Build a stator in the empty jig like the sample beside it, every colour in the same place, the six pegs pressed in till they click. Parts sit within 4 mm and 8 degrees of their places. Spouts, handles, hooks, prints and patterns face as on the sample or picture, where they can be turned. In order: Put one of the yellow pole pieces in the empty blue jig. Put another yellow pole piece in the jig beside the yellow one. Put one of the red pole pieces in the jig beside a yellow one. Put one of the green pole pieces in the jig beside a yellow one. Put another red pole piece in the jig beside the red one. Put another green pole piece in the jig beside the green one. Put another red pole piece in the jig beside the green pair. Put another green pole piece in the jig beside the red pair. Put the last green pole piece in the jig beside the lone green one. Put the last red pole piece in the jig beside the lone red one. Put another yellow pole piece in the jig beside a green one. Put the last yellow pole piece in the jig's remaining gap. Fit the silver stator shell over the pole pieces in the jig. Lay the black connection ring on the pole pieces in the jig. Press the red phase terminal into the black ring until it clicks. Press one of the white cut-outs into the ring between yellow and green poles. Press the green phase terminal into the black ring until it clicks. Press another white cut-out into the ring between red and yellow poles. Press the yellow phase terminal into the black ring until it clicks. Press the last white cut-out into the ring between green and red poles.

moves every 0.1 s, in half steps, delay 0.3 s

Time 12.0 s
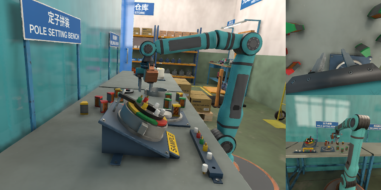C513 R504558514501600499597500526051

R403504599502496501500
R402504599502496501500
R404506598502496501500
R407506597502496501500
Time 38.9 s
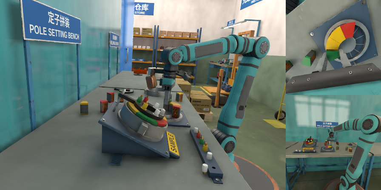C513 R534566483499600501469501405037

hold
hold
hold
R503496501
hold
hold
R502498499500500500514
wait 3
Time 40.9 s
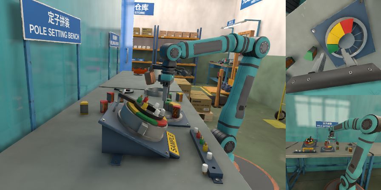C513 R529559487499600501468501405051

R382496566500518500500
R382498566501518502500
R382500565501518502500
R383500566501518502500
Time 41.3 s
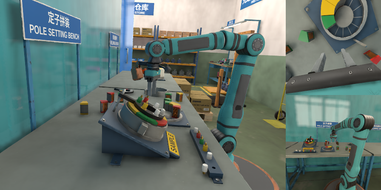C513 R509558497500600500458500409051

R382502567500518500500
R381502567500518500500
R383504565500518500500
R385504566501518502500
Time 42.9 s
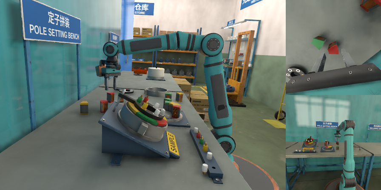C513 R455561527500600501434500424051

R501530502
R501522502
R503510500498500501500
hold
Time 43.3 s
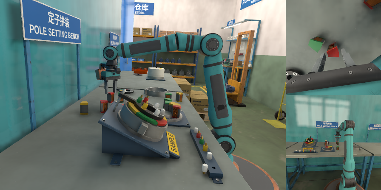C513 R455568527500600501434500424051

R504498502
hold
hold
hold
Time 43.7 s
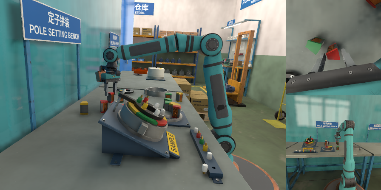C513 R455570527499600500434500424051

hold
R503498500500500500475
hold
hold
hold
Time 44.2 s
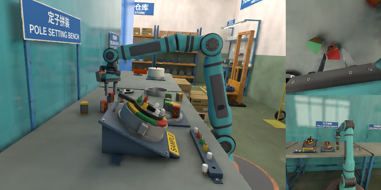C513 R455570527499600500434500424039

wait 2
R501478502
R503456500500498500500
R509420495500490500500
R518396487500480500500
R536390475500470500500
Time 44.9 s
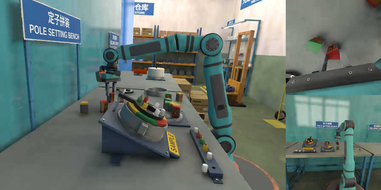C513 R455569527500600500434500424037

R553402461500464500500
R573430444500458500500
R587458432498456501500
R596480426498456501500
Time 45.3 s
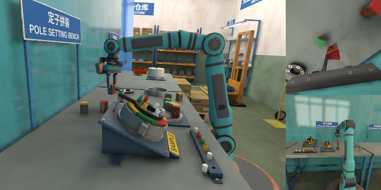C513 R458553524500600500445500417037

R602492424500456500500
R601496422500456500500
R602498422500454500500
R601496422498454500500
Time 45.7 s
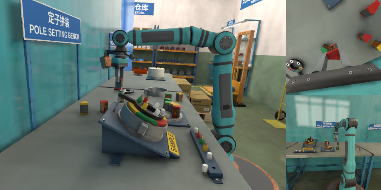C513 R473546512499600500468500405037

R602496422498454500500
R600496422498456500500
R600498421500456500500
R601496422500456500500
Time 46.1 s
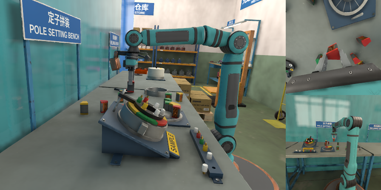C513 R488546500499600501492501400037

R601498420500456498500
R602496420498456498500
R600496422498454499500
R602498421498454499500
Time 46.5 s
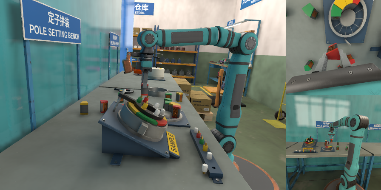C513 R508546485499600501523501403037

R599498423498456499500
R591502430498460499500
R577504439498466499500
R557508457498474499500
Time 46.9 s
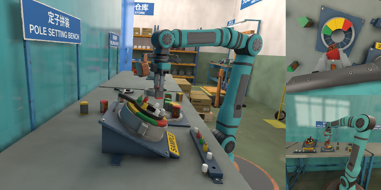C513 R525547471499600500549501413037

R536510473500484500500
R517506486500492500500
hold
hold
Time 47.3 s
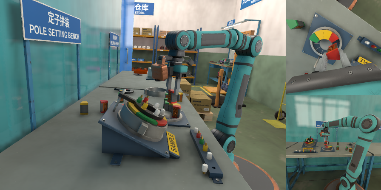C513 R538548461500600500565500424037

R503496500
hold
R503498500
R501512501
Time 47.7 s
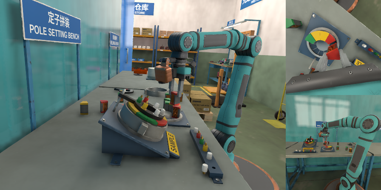C513 R539549460500600500567500426037

R503528503
R503546503
R504556504
R503554503
R503544503
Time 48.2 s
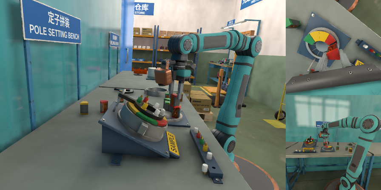C513 R539554460500600500567500426037

R501532501
R503526503
R504522501
R506518503
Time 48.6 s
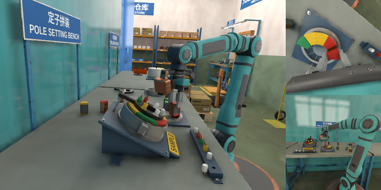C513 R539563460500600500567500426037

hold
R504502501
hold
hold
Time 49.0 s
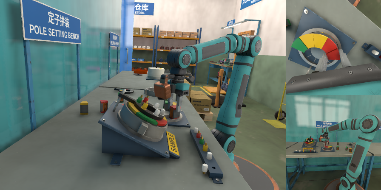C513 R539567460500600500567500426037

R503498500500500500514
hold
hold
hold
hold
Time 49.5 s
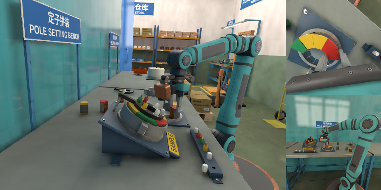C513 R540567460500600500567500426051

hold
R501482501
R500464503
R501446511
R501442528
R502450558499502501500
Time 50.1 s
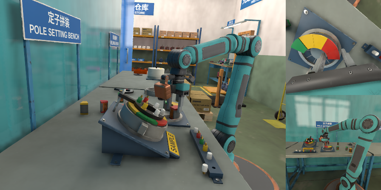C513 R540565460500600500567500426051

R500466589500504500500
R500482613500506500500
R499496622500506500500
R500506625500506500500
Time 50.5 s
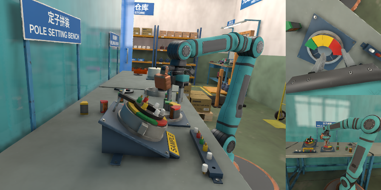C513 R539557469500600499566500425051

R500512623502506501500
R499514619503506500500
R500518611
R499518587503504500500
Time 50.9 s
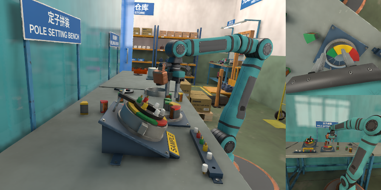C513 R539557490500600498563499423051

R500518558
R499514530
hold
hold
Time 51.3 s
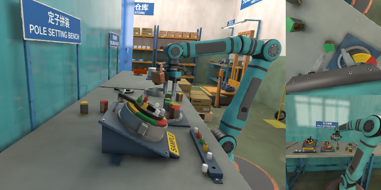C513 R539560506500600499561499421051

R503498500
hold
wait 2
R503512500
R503524500
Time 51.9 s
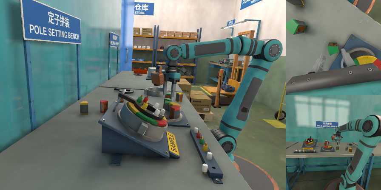C513 R539561508500600500561500421051

R503536500
R501538498
R501532498
R501522498
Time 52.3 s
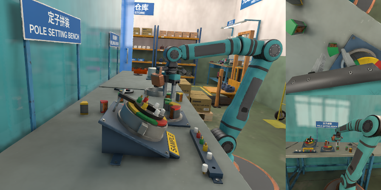C513 R539565508500600500561500421051

R503512500
hold
hold
hold
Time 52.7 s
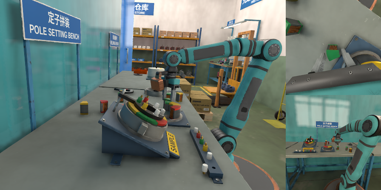C513 R539570508500600500561500421051

R501498498500502500475
hold
hold
hold
hold
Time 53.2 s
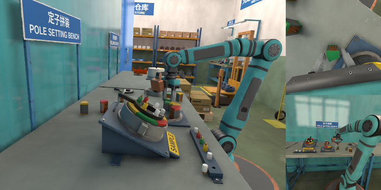C513 R539570508500600500561500421037

hold
R503482500
R501462498500502500500
R499436494500510500500
R495416486500520500500
R487408471500530500500
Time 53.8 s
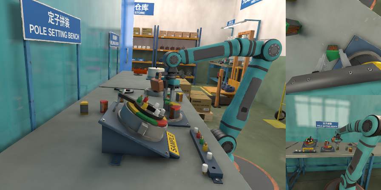C513 R539569508500600500561500420037

R478410451500534500500
R465432427500536500500
R457454411500536500500
R457478409500534500500
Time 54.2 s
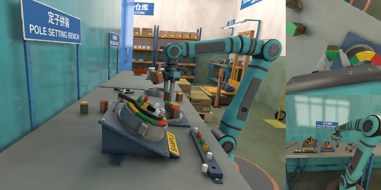C513 R538557506500600500552500415037

R462492418499530502500
R474502440499522502500
R486506463499516502500
R494506482
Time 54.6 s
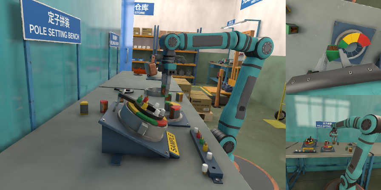C513 R530548490500600500530500405037

hold
hold
hold
R504512501
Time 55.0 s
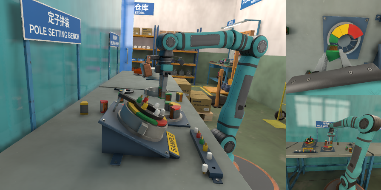C513 R527549484500600500521500402037

R504530501
R506550501
R506558501498502500500
R506554501
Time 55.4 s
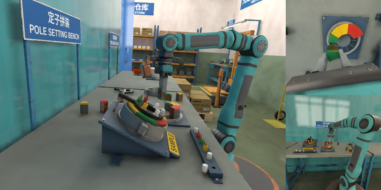C513 R527551483500600500521500402037

R504544501
R504532501
R504526501
R504522501
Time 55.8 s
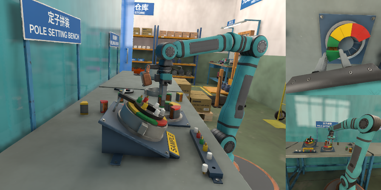C513 R527561483500600499521499402037

R504518501
hold
hold
hold
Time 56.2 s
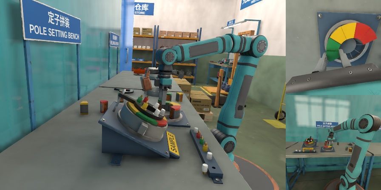C513 R528567484500600499521499402037

R502498500500500500514
hold
hold
hold
hold
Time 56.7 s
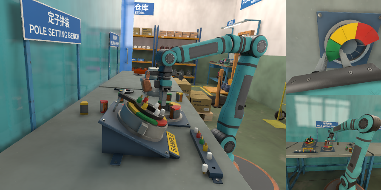C513 R528567484500600499521499402051

hold
R502482500
R500464500
R493440496
R479430492500498500500
R451432481500496500500
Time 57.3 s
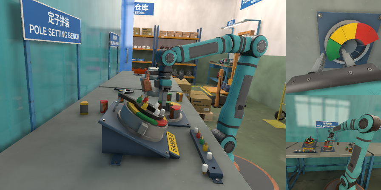C513 R528566484500600499521499402051

R422446471502494500500
R400466462502494500500
R391480458500494500500
R387492456500494500500
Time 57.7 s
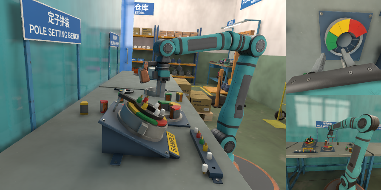C513 R520554481500600499522499403051

R385500457500494500500
R385508458500492500500
R389514460
R396526462499494502500
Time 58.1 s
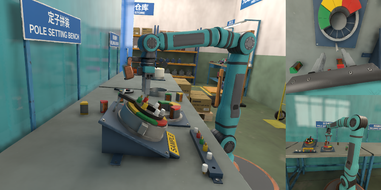C513 R503551475500600500526500403051

R412536468499494502500
R438540477
R466536487499496502500
R489522496
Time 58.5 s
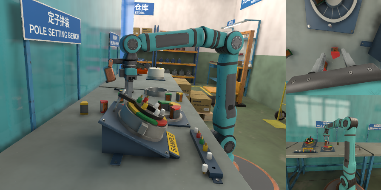C513 R481556466500600500530500405051

hold
R502500501
hold
hold
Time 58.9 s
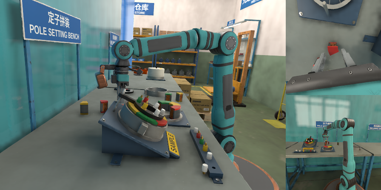C513 R477561465500600500532500405051

R502510501
R502522501
R502534501
R504536501
R504530501
R502520501500500500500
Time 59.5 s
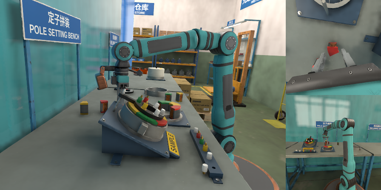C513 R477564465500600500532500405051

R502510501
hold
hold
hold
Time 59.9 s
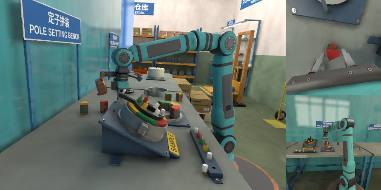C513 R477569465500600500532500405051

hold
hold
R504496501
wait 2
R501496503500500500475
hold
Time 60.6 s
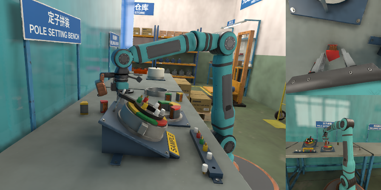C513 R477570465500600500532500405051

hold
hold
hold
hold
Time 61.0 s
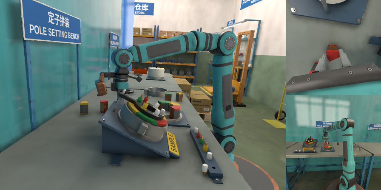C513 R477570465500600500532500405037

R504480501
R506460502500498500500
R513426504500492500500
R525400508500486500500
R542388513500482500500
R562394521500480500500
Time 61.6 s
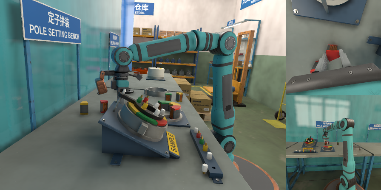C513 R477564465500600500533500406037

R584412528500478500500
R599430533500476500500
R609450536500476500500
R613464538500476500500
